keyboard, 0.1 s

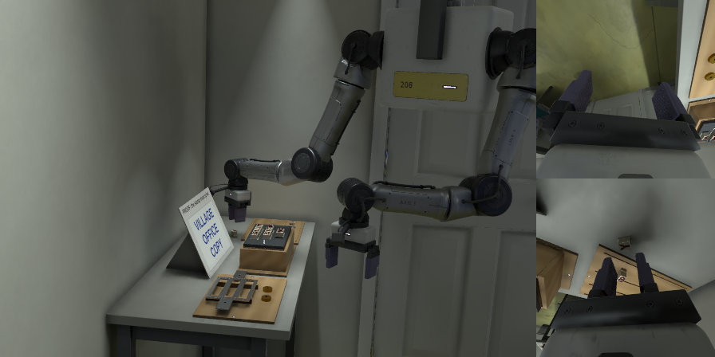R -91 548 2048, 0 100 0, -54 0 84, 32. L 211 474 1353, 0 100 0, -79 0 62, 94. Base. Camera 612, 1 19 98, 100 -3 0

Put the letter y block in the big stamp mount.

R> f2
